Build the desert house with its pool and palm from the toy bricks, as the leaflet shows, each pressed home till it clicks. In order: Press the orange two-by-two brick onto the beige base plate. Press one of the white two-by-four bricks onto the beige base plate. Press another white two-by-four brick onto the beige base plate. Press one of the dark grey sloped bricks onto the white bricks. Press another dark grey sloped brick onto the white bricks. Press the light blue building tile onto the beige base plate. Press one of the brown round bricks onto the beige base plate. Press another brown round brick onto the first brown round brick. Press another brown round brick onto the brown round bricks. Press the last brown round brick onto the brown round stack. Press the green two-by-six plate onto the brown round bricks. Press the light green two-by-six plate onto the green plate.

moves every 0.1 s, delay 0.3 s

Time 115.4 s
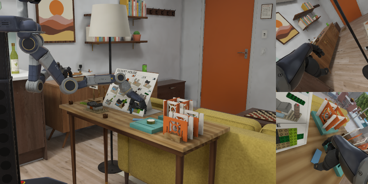C511 R501617677499600501599501490049t515503625i515590625m506543574r490540566l479539560e405570643 L355594847510590543478544413047t515484624i524423626m506422626r490460566l479461559e323587732

hold
R498505497500501499500
R497511496500503499500
R497515497
R499514499
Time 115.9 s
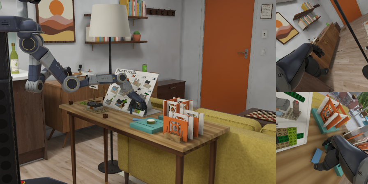C511 R501618676497600500599503488049t515503625i515590625m506543574r490540566l479539560e406568643 L355594847510590543478544413047t515484624i524423626m506422626r490460566l479461559e323587732

R499511499
R499506499
R499504499
R499503500t500501499i500497496
R499504500t500504495i500495493
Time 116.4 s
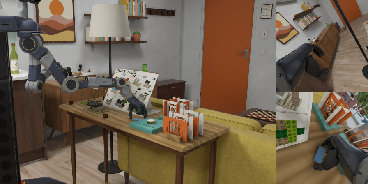C511 R501625675497600500599503486049t515503625i515590625m506543574r490540566l479539560e405569644 L355594847510590543478544413047t515484624i524423626m506422626r490460566l479461559e323587732

R499505500t500505492i500495492
R499505499i500495493
R499504499t500505492i500496492
R499503499t500506491i501495493
R499502500t500505499i501497501
